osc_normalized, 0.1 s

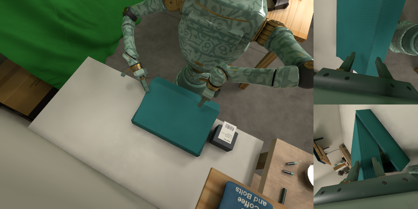R 442 -203 937, 42 70 -58, -37 -45 -81, 37. L 394 109 1016, 23 -6 -97, -97 2 -24, 60. Base. Camera 856 67 1864, -35 -17 -92, -47 88 2

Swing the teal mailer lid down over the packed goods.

[0.000, 0.000, 0.000, 0.000, 0.000, 0.000, 0.33, -0.017, -0.065, -0.024, 0.005, 0.028, 0.020, -0.09, 0.000, 0.000, 0.000]
